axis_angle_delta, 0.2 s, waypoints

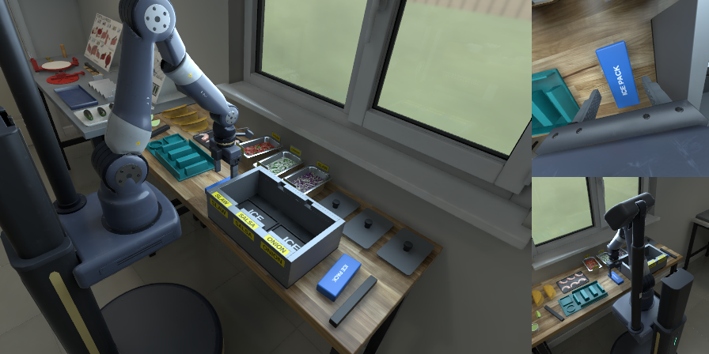R 379 -20 926, 0 0 -100, 2 -100 0, 76. Base. Camera -155 -737 1565, 58 57 -59, 73 -68 6

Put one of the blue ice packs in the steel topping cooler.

position: 0.0 0.0 -4.2; rotation: -0.96 0.15 0.23 0.4
base: 0.0 0.1 0.0
